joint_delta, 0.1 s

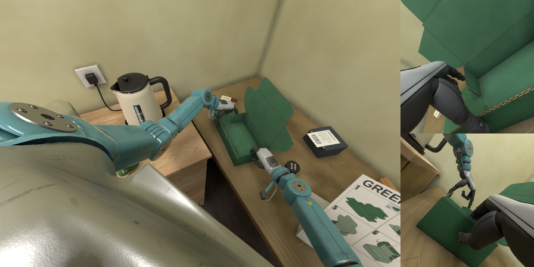R joints 32 9 -58 60 -62 12 89, 496 75 55, 32 48 -82, 47 67 58, 5, tips 15 34 123, 16 62 125, 7 45 64. L joints 33 15 -4 57 45 -49 -42, 602 278 68, 16 -7 -98, -89 42 -18, 70, tips 15 10 122, 15 -107 123, 6 -43 74. Torso joints 417. Base. Head 38 53. Camera 90 45 665, 47 37 -80, 62 -78 0

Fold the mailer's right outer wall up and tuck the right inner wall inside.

R559511391488497451600495t501509497i501488496m500500499 L517497491460486495502485t501497501i501517505m500500500 T499 B500500500 E500500
